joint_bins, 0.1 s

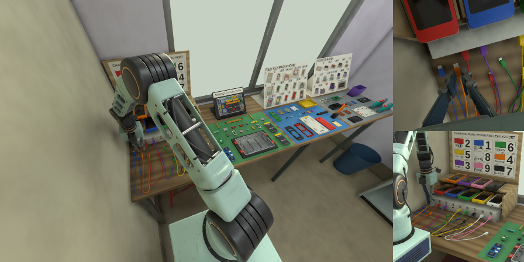R joints -21 48 9 88 -13 40 37, 545 257 53, 8 0 -100, 0 -100 0, 15. Torso joints 372. Base. Camera -5 110 708, 64 -22 -74, -32 -95 0

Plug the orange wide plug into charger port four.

131 125 128 131 128 128 125 13 128 128 128 128
